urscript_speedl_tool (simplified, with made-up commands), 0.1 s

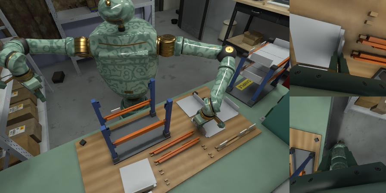R -529 519 524, 0 100 0, -81 0 59, 36. L 279 769 503, -5 99 11, -89 0 -45, 5. Base. Camera 813, -3 71 70, 100 5 0

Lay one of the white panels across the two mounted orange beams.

right: speedl(in_tool([0.000, 0.000, 0.000, 0.00, 0.00, 0.00]), a=5)
right: rq_move(171)
left: speedl(in_tool([-0.007, 0.005, -0.045, 0.00, 0.00, 0.00]), a=5)
left: rq_move(255)
set_base([0.000, 0.000, 0.00])
